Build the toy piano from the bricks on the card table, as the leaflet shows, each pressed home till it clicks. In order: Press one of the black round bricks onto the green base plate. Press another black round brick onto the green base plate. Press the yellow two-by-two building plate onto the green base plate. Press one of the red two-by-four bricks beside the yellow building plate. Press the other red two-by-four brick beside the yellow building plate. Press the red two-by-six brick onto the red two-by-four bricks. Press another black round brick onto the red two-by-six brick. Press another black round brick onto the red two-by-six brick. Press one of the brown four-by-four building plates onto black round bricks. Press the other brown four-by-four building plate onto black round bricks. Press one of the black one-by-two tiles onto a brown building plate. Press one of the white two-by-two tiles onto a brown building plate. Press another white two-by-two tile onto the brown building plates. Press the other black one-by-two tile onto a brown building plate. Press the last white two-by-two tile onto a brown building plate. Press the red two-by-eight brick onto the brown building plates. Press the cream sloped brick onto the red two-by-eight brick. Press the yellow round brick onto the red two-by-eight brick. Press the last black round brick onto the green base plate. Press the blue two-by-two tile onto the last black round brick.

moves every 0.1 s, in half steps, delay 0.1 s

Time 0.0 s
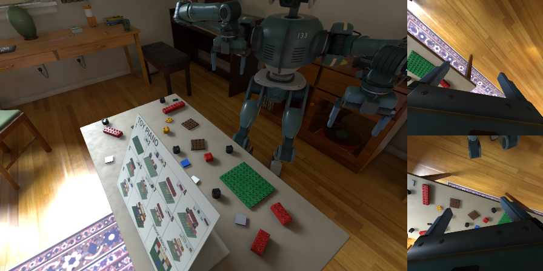C542 R522598456500600500592500461110e476553514 L612610373500600500593500462110e672566416

hold
L499500509
L497500525
L495500547
L495500567
L493500578
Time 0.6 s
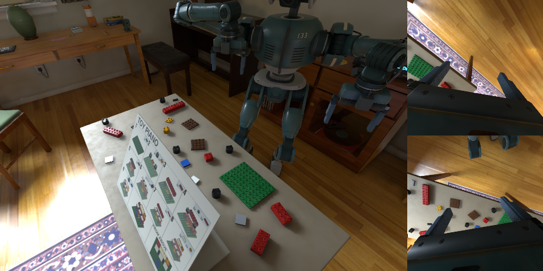C542 R522598456500600500592500461110e476553514 L611610382500600500593500462110e676566418

L492500583
L493500574
L495500556e509490507
L496500534
hold
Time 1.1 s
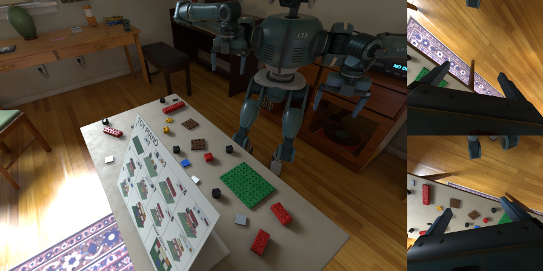C542 R522598456500600500592500461110e476553514 L609610398500600499593500462110e681565420

hold
L500500500
B503500500
B512499502
B524498504
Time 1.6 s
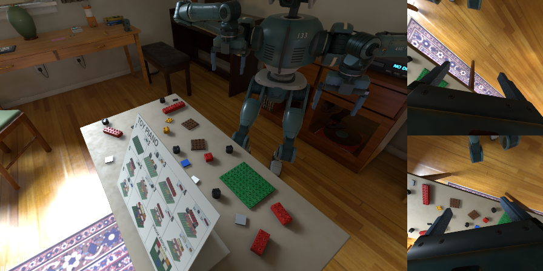C542 R521598454500600500592500461110e475553513 L609610397500600500593500462110e680565418

B536498506
B547497507
B555497508
B562496509
B566496510
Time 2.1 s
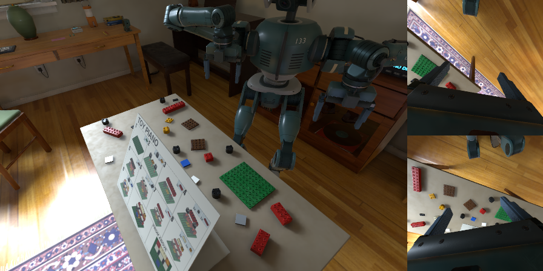C542 R512598430500600500593500464110e465553487 L601610375500600500594500465110e672565398

B568496510
B567497510
B565497510
B559497509
B553496508
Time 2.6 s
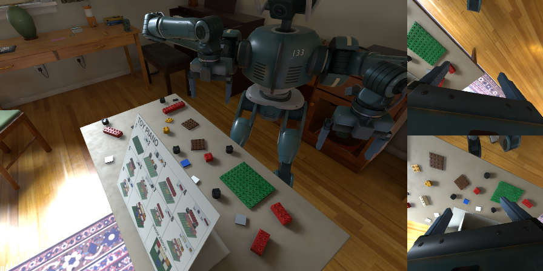C542 R501598395500600500594500467110e451553451 L592610343500600500595500468110e661565370

B543497507
B533498505
B521499503
B510499501
hold
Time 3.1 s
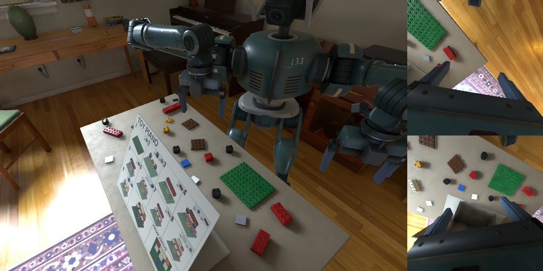C542 R496598379500600500595500469110e445553434 L588610329500600500595500470110e657565357

hold
hold
hold
hold
hold
R486492493500526500500
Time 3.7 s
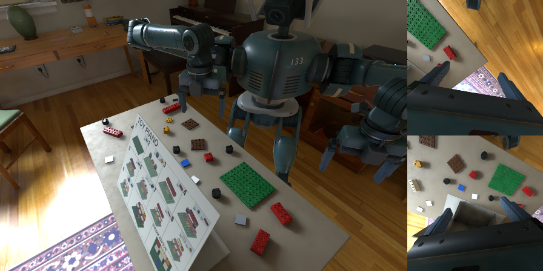C542 R496598380500600500595500469110e445553435 L588610330500600500595500470110e657565357

R471484486500552500500
R459478480500572500500
R454478477500580500500e504486509
R452476476500584500500e506484509
R452476476500584500500e505486507
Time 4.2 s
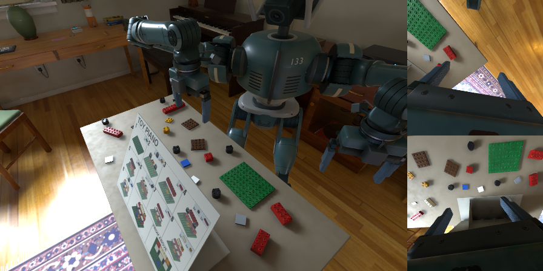C542 R486593375500600500559500419110e446551437 L588610330500600500595500470110e657565357

R452476476500586500500e505488502
R452478476500584500500e507488501
R451480475500584500500e508488499
R451480475501584502500e509488496
R451482475501584502500e509488494
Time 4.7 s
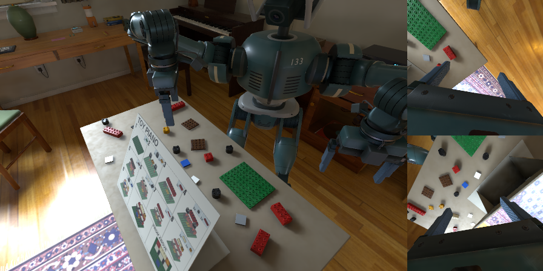C542 R473587368501600501485501401110e448548437 L588610330500600500595500470110e657565357

R451484475498584501500e508488493
R448488473498584501500e508490493
R448490473500584500500e510490487
R448494473500586500500e511492485
R449498475500584500500
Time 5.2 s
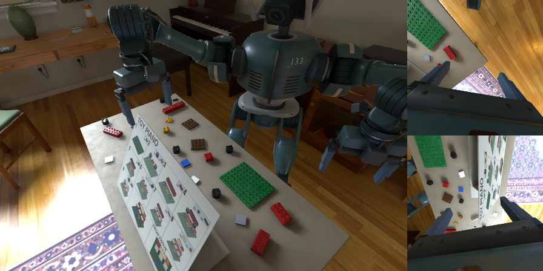C542 R460584362501600500421501439110e450545434 L588610330500600500595500470110e657565357

R448502473500584500500
R448506473500584500500
R448508473500584500500
R448512473501584502500
R454514476501578502500e514500475
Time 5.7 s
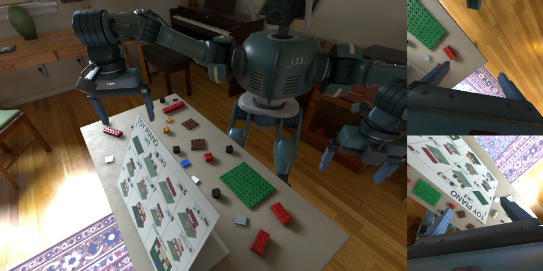C542 R446585355501600500401501511110e453546428 L588610330500600500595500470110e657565357

R461516479500568500500e513500480
R476510488498542501500e506502487
hold
hold
hold
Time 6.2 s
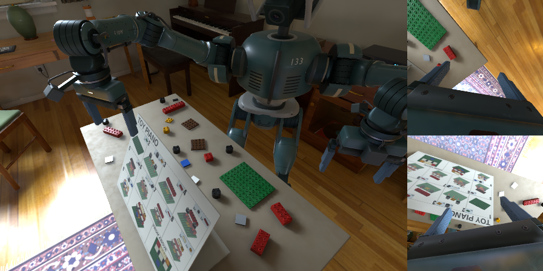C542 R440587352500600500409500542110e454546425 L588610330500600500595500470110e657565357

R500500500500500500500
hold
R504496509500502500460
R512490523500506500460
R523484547500512500460
R535484572500518500460
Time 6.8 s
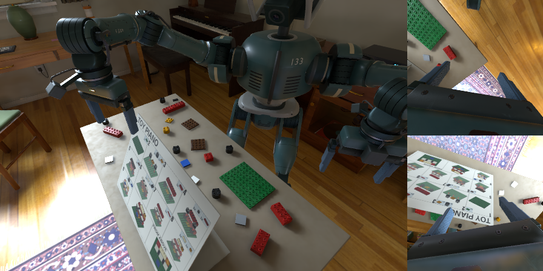C542 R442586355500600500411500545096e452545430 L588610330500600500595500470110e657565357

R542486589500522500460
R547494600502524499463
R546514598502526499500
R544542594502526499500e461550580
R538568584502528499500e460572566
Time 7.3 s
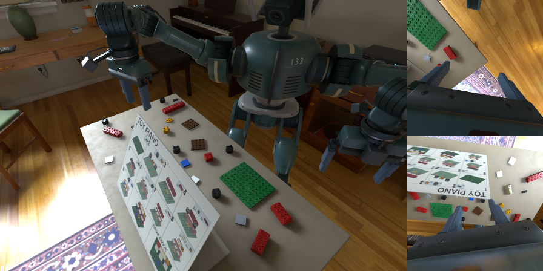C542 R454586378499600499422500562051e443549454 L588610330500600500595500470110e657565357

R533588571501528497500
R528602558501528497500
R525610550502528499500e478576541
R519614542502528499500
R517616536502528499500
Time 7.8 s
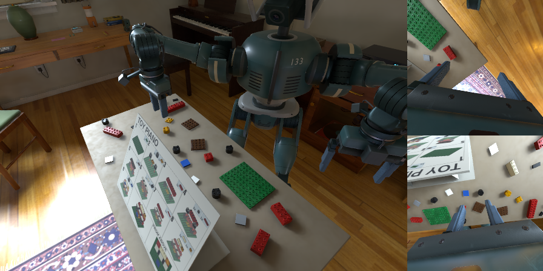C542 R461611395500600500440500580045e437569466 L588610330500600500595500470110e657565357

R515618533500528500500e493564531
R513618527500528500500e495558526
R509616522500526500500e498546516
R506612515500526500500
R504592509500520500500
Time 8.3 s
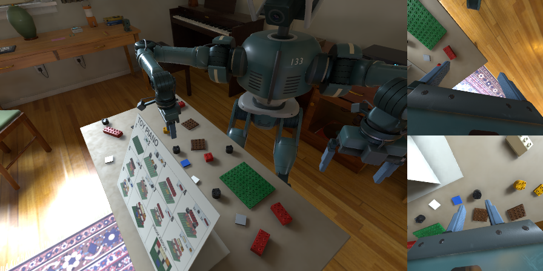C542 R465641402500600500461500592045e436582471 L588610330500600500595500470110e657565357

R502572506500514500500
R500544500498508501500
R500520500
hold
hold
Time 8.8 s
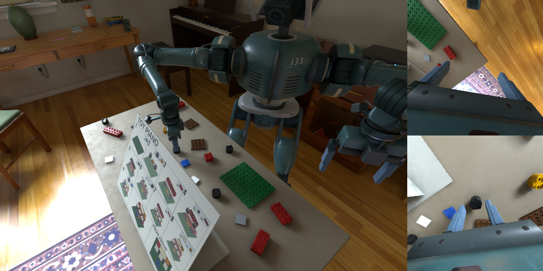C542 R465655403500600500470500595045e435583470 L588610330500600500595500470110e657565357

hold
R503506501500504500500
R505516502500508500500
R505528502
R503532501502502499472
R500524500
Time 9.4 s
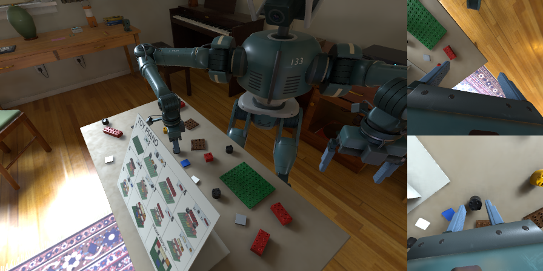C542 R466658404500600500473500596045e435583469 L588610330500600500595500470110e657565357

R499512498
hold
hold
hold
R501486497498494501500
R508470493498484501500
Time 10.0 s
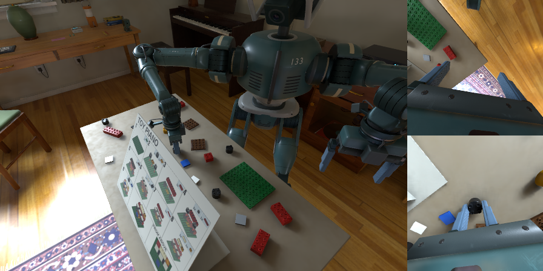C542 R466660404500600501473499596030e435583468 L588610330500600500595500470110e657565357

R530458477500470500500
R553458461502456499500
R574464444500442500500e501472400
R585472433500434500500e510470380
R593480430500432500500e521470371
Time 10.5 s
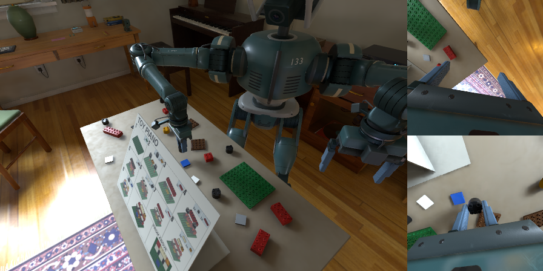C542 R478651394500600500440500580030e435577449 L588610330500600500595500470110e657565357

R594484428499434498500e535472372
R596488427499432498500e545476376
R594488428499432498500
R595488430500432500500
R595488430500432500500
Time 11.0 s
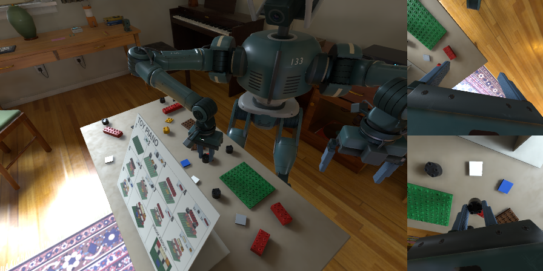C542 R503647376500600501405500530030e448571417 L588610330500600500595500470110e657565357

R594488428499432498500
R592490428499434498500
R592498428499434498500e581504424
R591508431499434498500
R574526442498440501500
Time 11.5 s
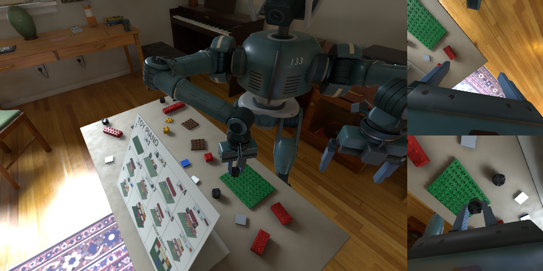C542 R528645357500600501405500470030e469573395 L588610330500600500595500470110e657565357

R554542457498450501500
R530548473497464499500
R512546487499474498500
R500530496
R499510498498496501500
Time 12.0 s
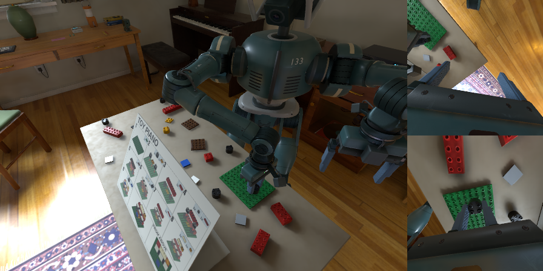C542 R538656349500600501422501437030e478580389 L588610330500600500595500470110e657565357

hold
R498500501500500500500
R497500499
hold
R500500500
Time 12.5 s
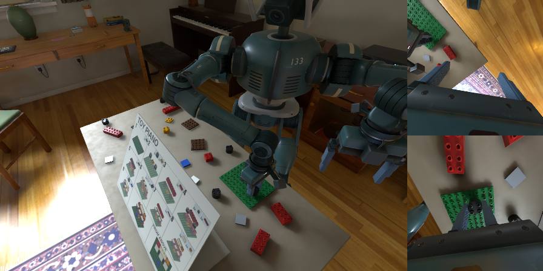C542 R538656349500600500422500437030e478580389 L588610330500600500595500470110e657565357

R501504502
R499506503
R498508501
R498508501
R500510500
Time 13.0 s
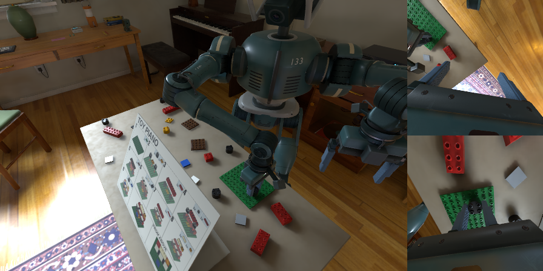C542 R538657349500600500422500437030e478581389 L588610330500600500595500470110e657565357

R500510500
R500512500
R500514500
hold
hold
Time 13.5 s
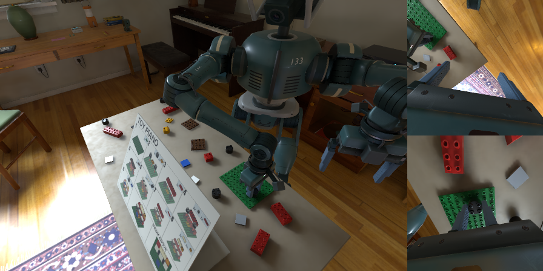C542 R538659349500600500422500437030e478582389 L588610330500600500595500470110e657565357

hold
R500504500
R500500500500500500510
R500500500500500500507
hold
hold
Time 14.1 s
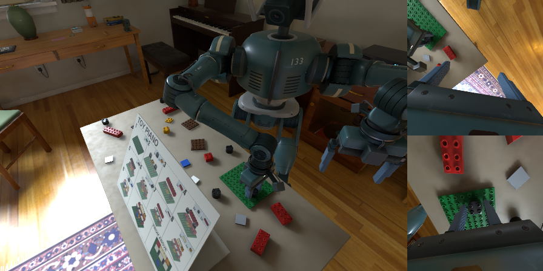C542 R538659349500600500422500437037e478582389 L588610330500600500595500470110e657565357

R500496500 L498502501500502500460
R500480500 L483508505500506500460
R499460503500504500500 L463518509500512500460
R489442509500520500500 L437530515500522500460
R476432520500536500508 L417540518500530500460
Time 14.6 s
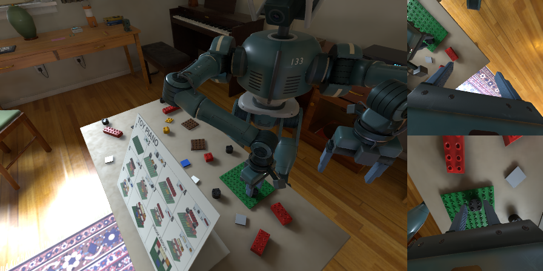C542 R537653350500600500421500439037e476578390 L582613331500600500593500464086e651566354

R454438542500546500500 L401546523500536500464
R434452561500552500500e430458556 L394550526500538500500e408510470
R417472577500558500500e417466572 L390552527500540500500e400512476
R409490584500562500500 L391552524500540500500e400518482
R404502588502562499500 L389554525501542502500e396524488
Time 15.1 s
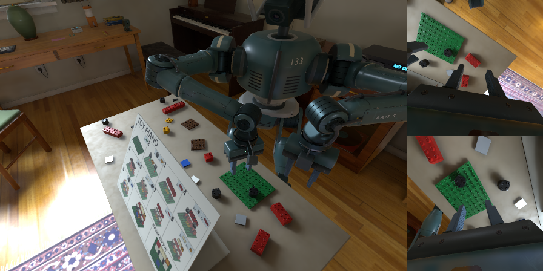C542 R522641364500600499402500480045e458568406 L556625337501600500576500435045e627570347

R404506588502562499500 L389552525499540503500
R406506588503562501500 L389552525498540501500
R406506588501562502500 L389552525498540501500
R405508586501562502500 L391552524500540500500
R406508588502562499500 L393554524501540502500e396536531
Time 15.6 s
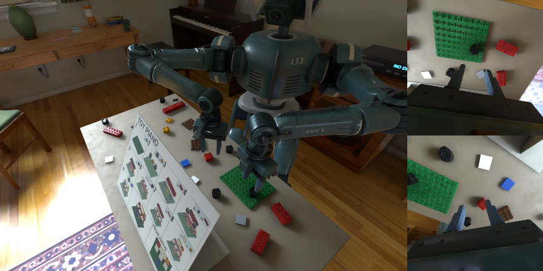C542 R497642386500600499407500536045e439572437 L527639344501600500547500412045e598578349

R406506588502562499500 L403554522499536503500e405534536
R404506588503562501500 L415552519499532503500e412534540
R407508589501562502500 L442546512498524501500
R410508592501560502500 L469538504498516501500
R415508599503562501500 L489522500
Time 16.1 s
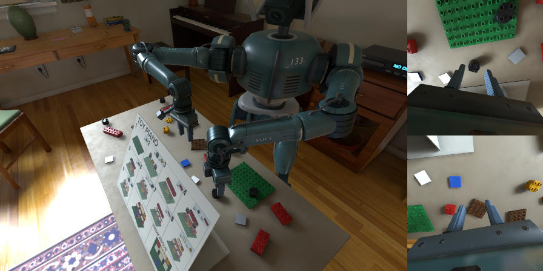C542 R474643409500600499440501580045e437585479 L506652349501600500521500402045e579587357

R419510604502562499500e568576647 L496508500
R429512608502562499500e585574636
R439514611501562502500e598556625
R449516620503562501500e607522616
R460520620503560501500e610496602
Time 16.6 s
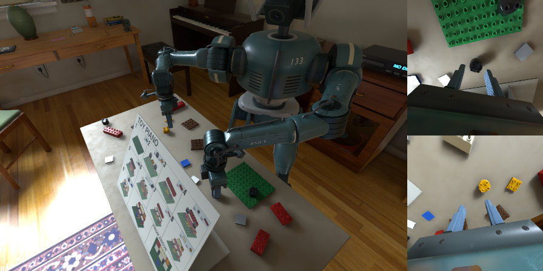C542 R455646436501600499492501600045e460600514 L505654349500600500519500402045e579587358

R467530610503558501500e605482585
R476542591503552501500e584472559
R485550558503538501500e548466534
R492548529501526502500e519470514
R497530510500514500500e501478504
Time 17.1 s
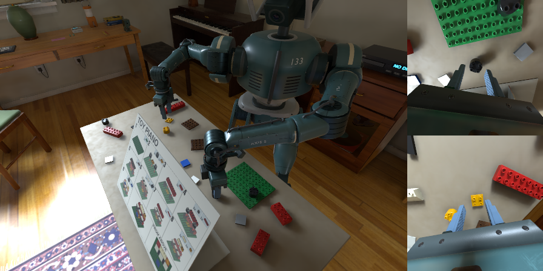C542 R449656458500600500535500594045e478594528 L505654349500600500519500402045e579587358

R499512503
hold
hold
L504506499500510500500
L506512498500518500500
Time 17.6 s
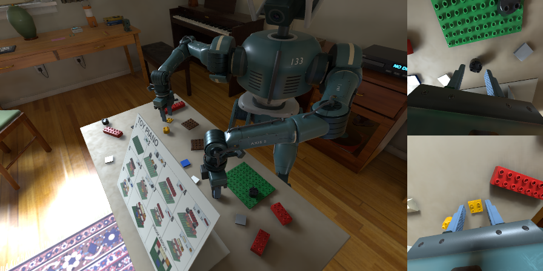C542 R449658459500600500539500592045e477593528 L505654349500600500519500402045e579588357

L504512499500514500500
L500512500500506500500
L500520500
L500528500500500500472
L500522500
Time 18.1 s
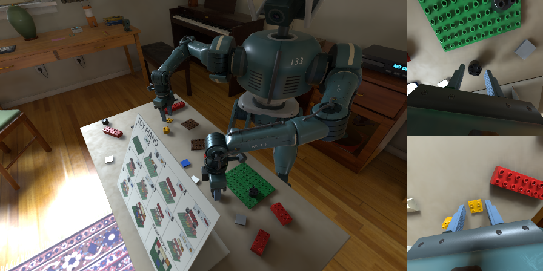C542 R449658459500600500539500592045e477593528 L506659348500600500510500401045e579590358

hold
hold
L500500500
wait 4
L501484502500496500500
L505468507500488500500
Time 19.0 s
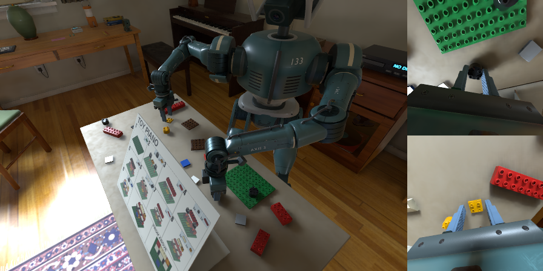C542 R449658459500600500539500592045e477593528 L506660348500600500510500401030e579591357

L516458519500478500500
L533462534500468500500e534468478
L550472553500458500500e548466474
L562486568502454499500e552476475
L563502570502454499500e547486479
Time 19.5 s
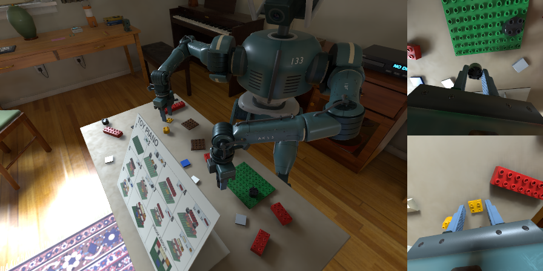C542 R449658459500600500539500592045e477592528 L514651357500600499537499407030e589583352

L553510556502460499500e537494485
L535518538502472499500e519502493
L517524521502482499500
L506518509
hold
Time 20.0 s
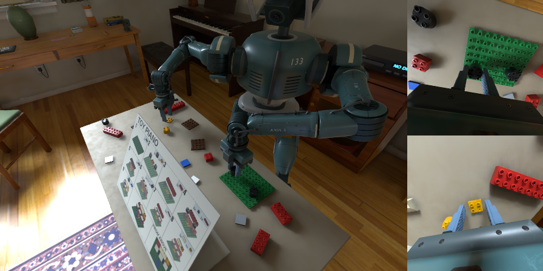C542 R449658459500600500539500592045e477593528 L523655368500600500560500420030e594584350

L500502500
hold
hold
L501504497500502500500
L501510493
L501512493500502500500
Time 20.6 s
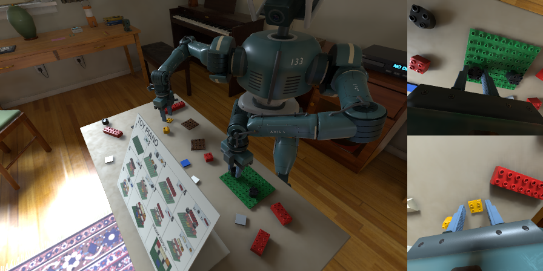C542 R449658459500600500539500592045e477593528 L524657368500600500559500420030e594584350

L499510498
L500510500
L500510500
L500512500
R500500500 L500516500
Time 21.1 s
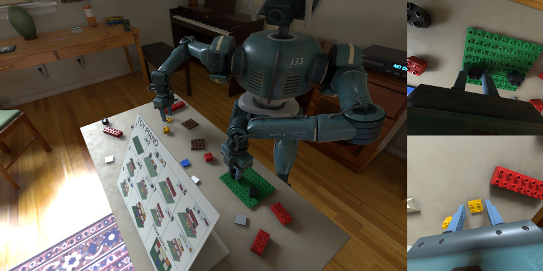C542 R449658459500600500539500592045e477593528 L524658367500600500559500419030e594585350

L500516500
hold
hold
R507502495500502500500 L500506500
R512504493500504500500 L500502500500500500510
R510506494500504500500 L500500500500500500507
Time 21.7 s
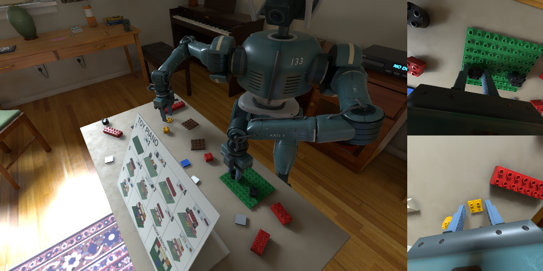C542 R450659459500600500540500592045e477593528 L524659367500600500559500419030e594586350

R503508497
R500512500
R500516500501500502472e491488495
R500512500
R500506500500500500500
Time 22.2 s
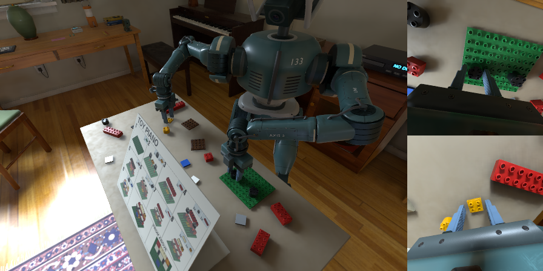C542 R451661458500600500541500591037e476592527 L524659367500600500559500419037e594586350

hold
hold
hold
hold
R502482499500494500500 L500484500
R501460493500486500500 L503466501500498500500
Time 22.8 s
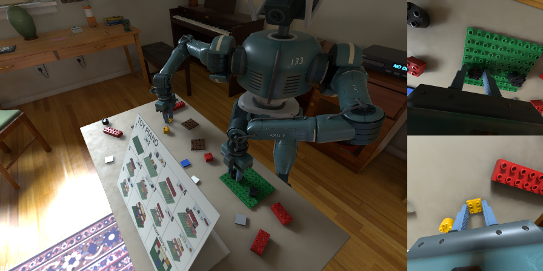C542 R450661458500600500540500592031e476591527 L524658367500600500559500419037e594585350

R507440474500470500500 L517454504500494500500
R510432451500458500500e455494473 L539456510500488500508
R516436422502448499500e421500450 L568464518500482500500e557468486
R522448399500442500500e398498423 L593472527500480500500e578466484
R531460388500440500500e391494400 L607482530501478497500
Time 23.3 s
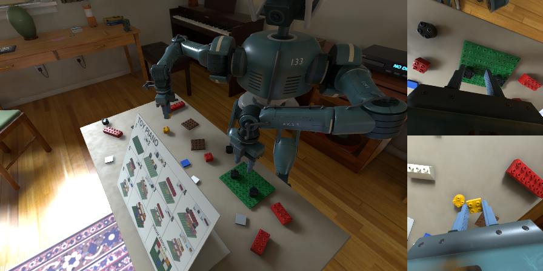C542 R454645443500600500503500600031e461589517 L536648371499600499568500426045e606577347

R543468388499442498500e398492386 L612492532501476497500
R555474390499440498500e408488373 L610496533502476499500
R564478397500440500500 L603498530502480499500
R573480402498440501500 L581498524500484500500
R583482406497442499500 L559500517499488498500
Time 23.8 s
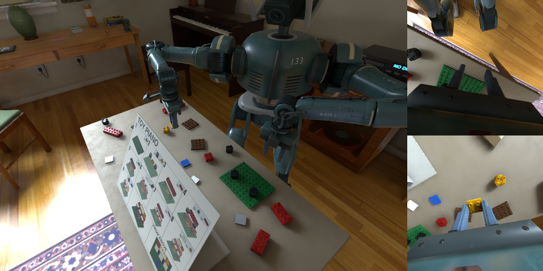C542 R468638415500600500451499587031e439586484 L563646379499600500580500440045e628575346

R587486411499442498500 L530500510
R589488417500442500500 L510500503
R593488415500440500500
R593488420499440498500e518480353
R594486417499440498500e533474357
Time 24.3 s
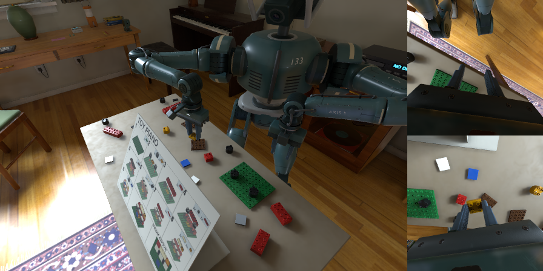C542 R492635393500600501413499549031e436580443 L566646380500600500582500442045e631574346

R592486418497442499500e546480367
R593486420500442500500e555488374
R593490420500440500500e565490383 L500500500
R590500418499440498500
R589514421497442499500
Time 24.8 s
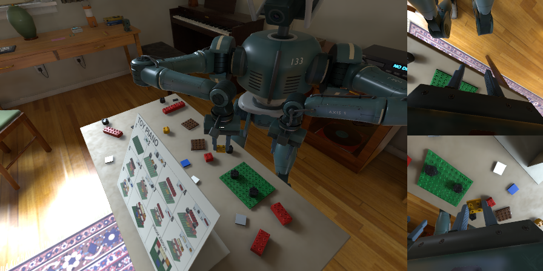C542 R516632372500600501400500498031e452577410 L566646380500600500582499442045e631575346

R576542431497444499500
R561566443498446501500
R540588460500448500500
R523598476500450500500
R507586491497462499500
